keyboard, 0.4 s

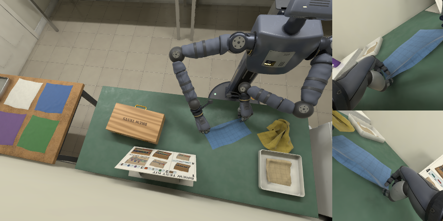R 157 1139 279, 14 97 -20, 38 -24 -89, 1, tips 15 34 124, 16 57 125, 7 44 69, -10 41 61, -21 39 55. L 389 1138 352, -2 97 -24, -16 23 96, 4, tips 15 -33 124, 16 -61 125, 6 -44 69, -10 -41 60, -21 -40 55. Base. Camera 1960, -9 93 35, 100 10 0

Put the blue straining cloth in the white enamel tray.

R> a3 w8 e1 z13 thumb 0 -1 0 index 0 2 0 middle -1 0 1 ring 0 0 1 L> a3 w8 e4 j1 z10 thumb 0 1 0 index 1 -1 0 middle 0 1 4
